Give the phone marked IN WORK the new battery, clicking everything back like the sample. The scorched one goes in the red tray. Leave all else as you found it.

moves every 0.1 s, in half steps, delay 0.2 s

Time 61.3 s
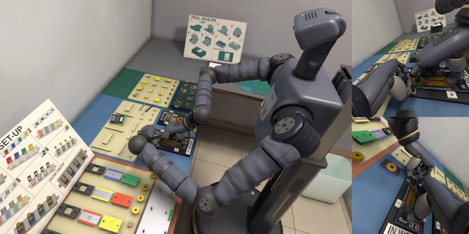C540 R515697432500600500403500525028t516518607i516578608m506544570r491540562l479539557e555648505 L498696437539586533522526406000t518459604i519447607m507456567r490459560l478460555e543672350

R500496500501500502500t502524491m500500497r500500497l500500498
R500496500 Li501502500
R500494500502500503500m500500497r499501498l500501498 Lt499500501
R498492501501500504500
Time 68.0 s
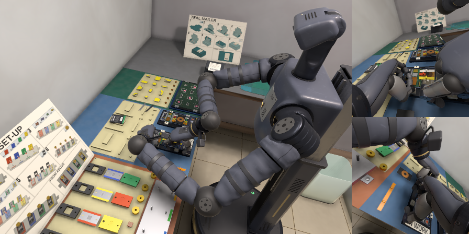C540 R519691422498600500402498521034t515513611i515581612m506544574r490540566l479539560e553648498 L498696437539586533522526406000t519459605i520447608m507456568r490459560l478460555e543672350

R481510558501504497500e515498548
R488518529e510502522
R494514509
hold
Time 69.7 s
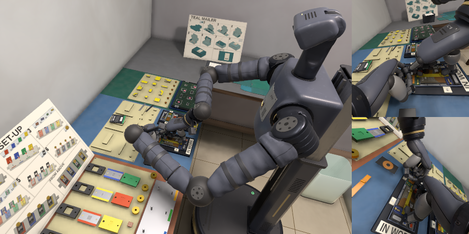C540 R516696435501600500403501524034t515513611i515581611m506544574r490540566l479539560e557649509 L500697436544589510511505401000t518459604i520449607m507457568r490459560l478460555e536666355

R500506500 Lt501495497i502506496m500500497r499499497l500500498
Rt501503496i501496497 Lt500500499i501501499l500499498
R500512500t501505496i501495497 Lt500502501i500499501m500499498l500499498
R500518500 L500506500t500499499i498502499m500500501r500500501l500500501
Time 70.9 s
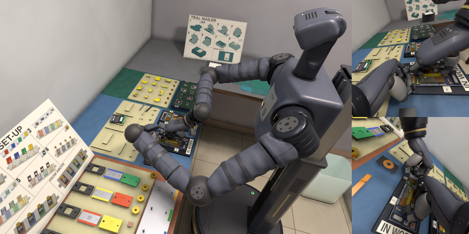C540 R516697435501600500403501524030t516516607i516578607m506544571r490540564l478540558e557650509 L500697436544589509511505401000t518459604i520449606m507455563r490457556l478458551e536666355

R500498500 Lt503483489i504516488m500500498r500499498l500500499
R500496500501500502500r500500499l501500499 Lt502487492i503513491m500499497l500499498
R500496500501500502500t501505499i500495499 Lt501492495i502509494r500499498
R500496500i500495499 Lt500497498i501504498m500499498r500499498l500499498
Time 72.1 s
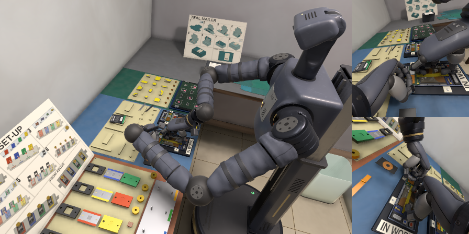C540 R516694435496600501403496524020t517523606i517570606m506544570r490541562l479540556e557649509 L499697436544589509511505401000t518459604i519449606m507456565r490458558l478459553e536666355

R500496500t500496501i500499502m500500505r500499504l500499504
Rt500499501i500498502 Lm500500499l500500499
Rt500500501i500497502 Li505518486
Ri500496501 Lt503480487i504519486
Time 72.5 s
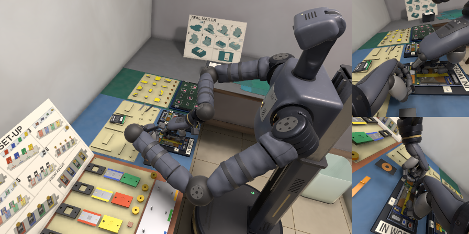C540 R516693435495600502403495524016t517525606i518567607m506543573r490540565l478539559e557649509 L499697436544589509511505401000t518459604i519449607m506455563r489457556l478458551e536666355

Rt500504500i500495500 L500500500
Rt500504500i500495500
Rt500504500i501495500
Rt500503500i500495500
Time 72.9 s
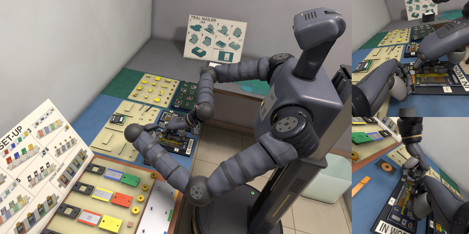C540 R516694435495600502403495524007t517530606i518560608m506544574r490540566l478539560e557649509 L499697436544589509511505401000t518458605i520449607m506455563r489457556l478458551e536666355

Rt500503500i501495500
Rt500503500i500495500 Lt503481486
Rt500504500i501495500 Lt502485489i503515488m500499498r500499498l500499499
Rt500504500i500496500 Lt502489493i503511492m500499497l500499498
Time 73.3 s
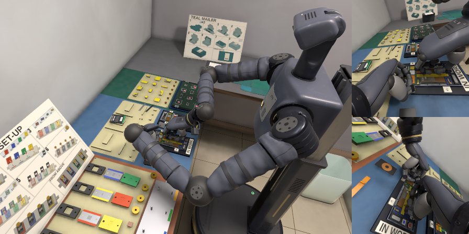C540 R516694435495600502403495524001t517533606i519555608m506544574r490540566l478539560e557649509 L499697436544589509511505401000t518458605i520449607m506455563r489457556l478458551e536666355

Rt500499500i499506500 Lt500494496i501506495r500499498
R500498500t500489500i498517499 Lt500499498i501501498m500499498r500499498l500499498
Rt499482501i497522500 Lt500502500i501499500m500500501r500499500l501500501
Rt498483504i497521503 Lm500501504r500501503l501501503
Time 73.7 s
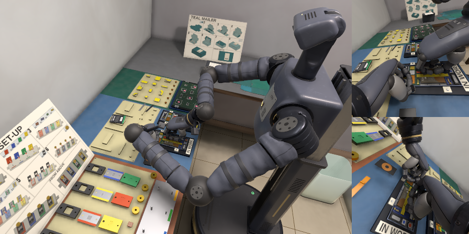C540 R516693436495600502403495524004t517533606i518560608m506544574r490540566l478539560e557649509 L499697436544589509511505401000t518459605i519449607m506454560r490456554l477457549e536666355

R500500500499500498500t498488504i498513504 Lm500502506r500502504l501502504
R500500500498500497500t499493502 Lt500495497i501507496m500502506r500502504l501502504
R500500500499500496500 Lt502487491i503514489m500501503
R500500500499500496500t500498500 Lt503483488i503516486m500500499r500499499l501500499
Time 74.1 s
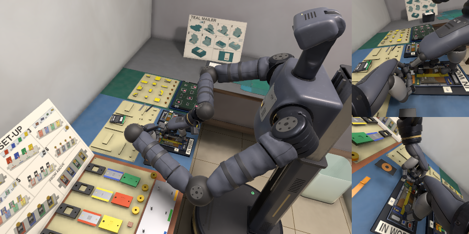C540 R516693435497600501403497524033t515514610i515581612m506544574r490540566l478539560e557649509 L499697436544589509511505401000t518460604i522449607m506456566r490458558l478459553e536666355

Lt502488492i502510492m500500497r500499497
R500500500498500497500 Lt502493495i502507495l500499498
Lt501498498i501502498m500500497r500499498l500499498
R500500500499500498500 Lt501503501i501498501r500499498l500499498
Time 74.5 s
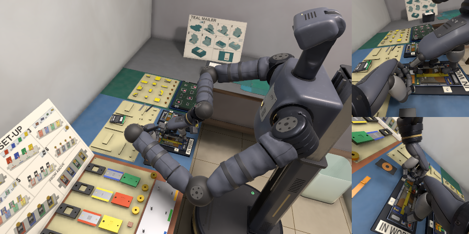C540 R516693435499600500403499524034t515513610i515581612m506544574r490540566l478539560e557649509 L499697436544589510511505401000t517459604i519450606m507456564r490457556l478459551e536666355

R500500500501500497500 Li501497501m500499499r500500499l500499500
L500500500t500502501i500498501m500500502r500501502l501501502
R500500500499500498500 Lt500499499i500502499m500500504r500501504l501502504
Lt501489494i502510493m500500504r500501504
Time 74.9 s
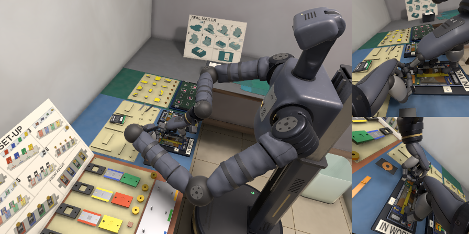C540 R516693435501600500403501524034t515513610i515581612m506544574r490540566l478539560e557649509 L499697436544589510511505401000t518461604i520447607m507455563r490457556l478458551e536666355

Lt503482489i504517487m500500502r500500501l500500501
Li504515489m500499498r500499498l500499498
Lt502488493i503511493m500500497
Lt501493496i502507496m500500497r500499498l500499498
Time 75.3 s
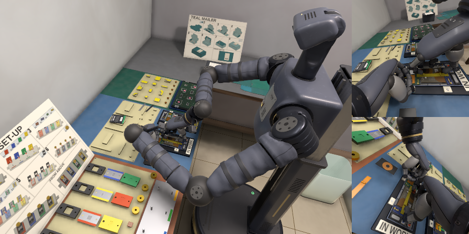C540 R516693435501600499403502524034t515513610i515581612m506544574r490540566l478539560e557649509 L499697436544589510511505401000t517459603i519449606m507456565r490458558l478459553e536666355

Lt501497498i502503498m500499497r499499498l500499498
Lt500502501i501498501m500499497r499499498
Lt500503501m500499500r500500499l501500500
Lm500501503r500501502l501501502
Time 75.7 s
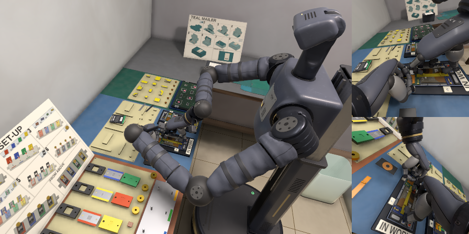C540 R516693435501600499403502524034t515513610i515581612m506544574r490540566l478539560e557649509 L499697436544589510511505401000t518460604i521448606m507454561r490456556l478458550e536666355

Lt500499500i500502499m500501505r500502504l501501503
Lt502489494i502510493m500501505l500501503
Lt503482489i503517487m500500502r500500501l500500501
Lm500500498r500499498l500499499
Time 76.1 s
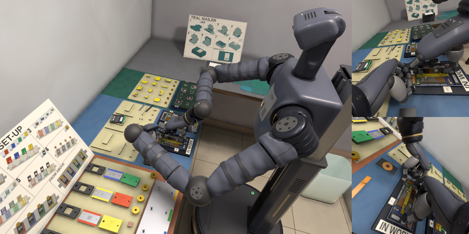C540 R516693435501600499403502524034t515513610i515581612m506544574r490540566l478539560e557649509 L499697436544589510511505401000t518460603i520449606m507456566r490458559l478459553e536666355

R503506501 Lt502488493i503512492l500499498
R500512500 Lt501493496i502507496m500500497r500499498l500499498
R500514500500502500500 Lt501497498i502503498m500500497r500499498l500499498
R500510500 Lt500502501i501499501r500499498l500499498
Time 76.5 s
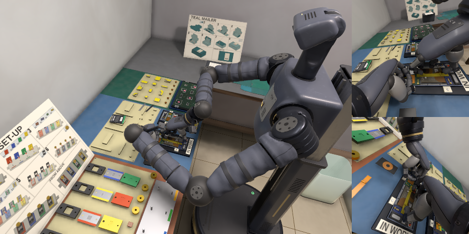C540 R516695435501600499403502524034t515513610i515581612m506544574r490540566l478539560e557650509 L499697436544589510511505401000t517459604i519449606m507455563r490457557l478458551e536666355

Lt500503501i501498501m500499500r500500499l501500500
Lm500500503r500501502l501501502
Ri500501500 Lt500499499i500502498m500501505r500502503l501502504
Lt502489494i502511493r500501503
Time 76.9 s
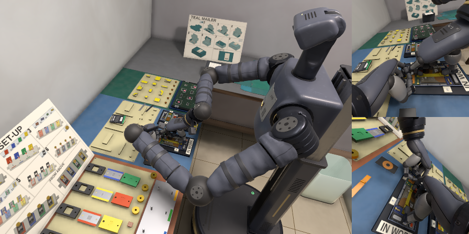C540 R516696435501600499403501525034t515513610i515580611m506544574r490540566l478539560e557650509 L499697436544589510511505401000t518461604i521447607m507455563r490457556l478458551e536666355

R503508501t501505496i501496496 Lt503482488i503517487m500500501l500501501
R503514501 Lt503483489i504515489m500499498r500499498l500499498
R502514499i501495498 Lt502488493i503511493m500500497
R502510499t499502500 Lt501492496i502507496m500500497l500499498
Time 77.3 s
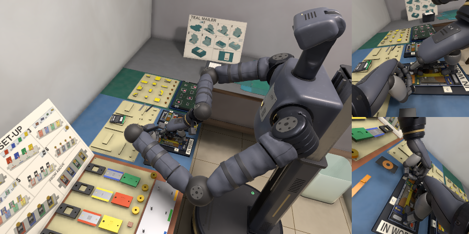C540 R516697435501600499403501525030t516516607i516579608m506544574r490540566l478539560e558651509 L499697436544589510511505401000t518459603i520449606m507456565r490458558l478459553e536666355

Rt500510499i502488498m500500497r500501498l501501498 Lt501497498i502503498m500500497r500499498l500499498
Rt501519496i503480494r500500497 Lt500502501i501498501m500499497r500499498
Rt502523494i504478492m500500497l501500497 Lm500499500r500500499l501500500
Rt503524493i504477491m500500497r500500497l500500497 Lt500502501m500500503r500501502l501501502
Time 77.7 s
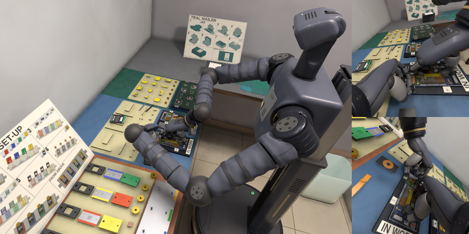C540 R516697435501600499403501525029t516517607i516578607m506544572r490541564l479540558e558651509 L499697436544589510511505401000t518460604i521449606m507455561r490456555l478458550e536666355

R500506500m500500497r500500497 Lt500499499i500502498m500501505r500502504l501502503
R500500500501500502500m500500497r500500497l500500498 Lt502490494i502510493m500501504l501501503
R500496500t502524492m500500497r500500497l501501498 Lt503483488i503516487m500500502r500500501l500500501
R500494500502500503500 Li504514489m500499498r499499498l500499499
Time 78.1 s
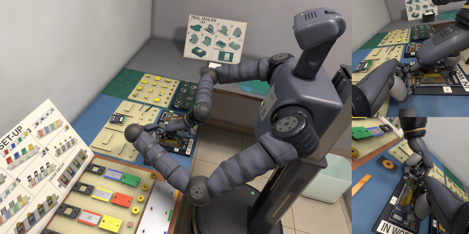C540 R516696435501600500403501525028t516518608i516578608m506544568r491540560l479540555e558651509 L499697436544589510511505401000t518459603i519449606m507456566r490458559l479459553e536666355

R500494500i504476490m500500497r500501497l500501498 Lt502489493i503510493m500500497l500499498
R500492500501500504500 Lt501494496i502507496m500500497r500499498
R500492500501500504500m500500497r499501498l500500498 Lt500498499i501502499m500500497r500499498l500499498
R500492500501500504500 Lt500503501i501498501r500499498
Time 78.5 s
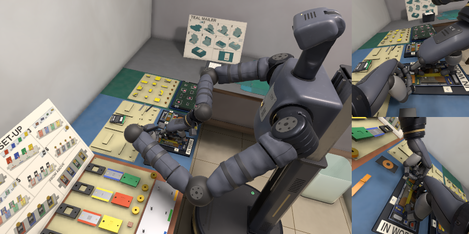C540 R516696435499600500403499525028t517518608i516578608m506544565r491541557l479541553e558651509 L499697436545589510511505401000t518459603i519449606m507456563r490457557l478458551e536666355

R502490499501500504500 Lt500503501i501497501m500499500r500500499
R502490499501500504500m500501499r500502499l500501499 Lt500503501i500498501m500500503r500501502l501501502
R502490499501500504500 Lt500498500i500503499m500501505r500502504l501502503
R502488499502500503500 Lt502489495i502511494l501502503
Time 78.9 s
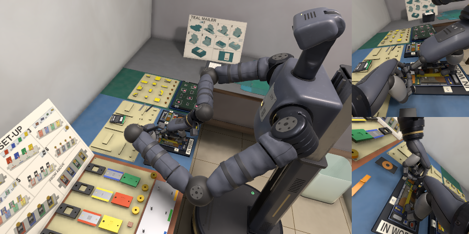C540 R516695436496600501403496525028t517518609i516577609m506544563r490542556l478541551e558651509 L499697436545589510511505401000t518461604i520446607m507455563r490458557l478458551e536666355

R502490499502500503500 Lt503481489i504517488m500500501r500500501
R491492504502502506500t503525488i501491499 Lt503483489m500499498r500499498l500499499
R497500502t502512495i500495502 Lt502488492i503511492m500500497l500499498
Rt499486507i498505509m500499512r500497510l501497509 Lt501493495i502508495m500500497r500499497
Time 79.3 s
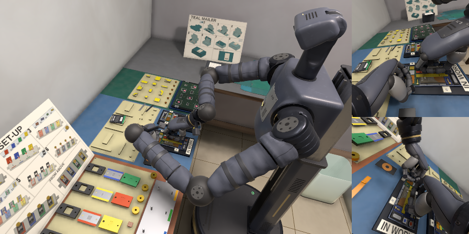C540 R516694435493600502403493525000t518541600i520554600m506545563r490543556l478542551e557650508 L499697436545589510511505401000t518459604i519449606m507455565r490458558l478459553e536666355

Rt500491505i499502507 Lt500497498i501503498m500500497l500499498
R502500499t499494504i499500505 Lt500502501i501499501m500499497r500499498
R500500500i500496501 Lt500503501i501498501m500499500r500499499
Rt500503500i501495500 Lm500500503r500501502l501501502
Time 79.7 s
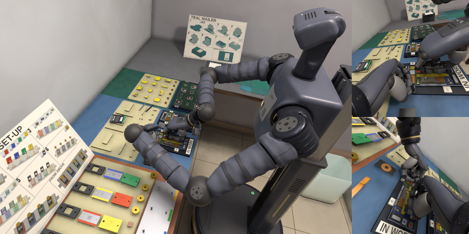C540 R516693435493600502403493525002t518533606i519556608m506544574r490540565l479538559e557650508 L499697436544589510511505401000t518460604i520449606m507455561r490457556l478458550e536666355

Rt500504500 Lt500497498i500503497m499501505r500501504l501502503
Rt500498500i499508500 Lt502488493i502512492m499501504l501501503
Rt499489500i497517500 Lt503481487i504517486m500500501r499500501l500500501
R500498500t499481501i497522500 Lt503485490i504514489m500499498r499499498l500499498
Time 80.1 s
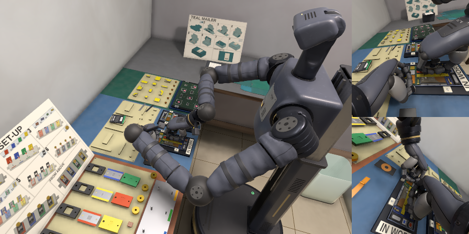C540 R516693435493600502403493525001t517535606i519557608m506544575r490540566l479539560e557650508 L499697436544589510511505401000t518459603i519449606m506456566r490458559l479459553e536666355

Rt498481504i497520503 Lt502489493i503511493m500500497
R500500500499500498500t498487504 Lt501494496i502507496m500500497r500499498
Lt500498499i501502499m500499497r500499498l500499498
R500500500499498496500 Lt500503501i501498501m500499497r500499498
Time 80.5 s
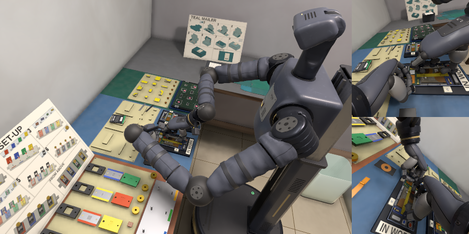C540 R516693435494600501403493525032t516515610i515579611m506544575r490540566l479539560e557650508 L499697436544589510511505401000t517459603i519449606m506456563r490457557l478458551e536666355

R498500501499498496500 Lm500500501r500500499l501500500
R498500501499500496500 Lm500501504r500501502l501501502
R500500500499500496500 Lt500497499i500503498m500501506r500502504l501502504
R500500500499500496500 Lt502488494i502511493
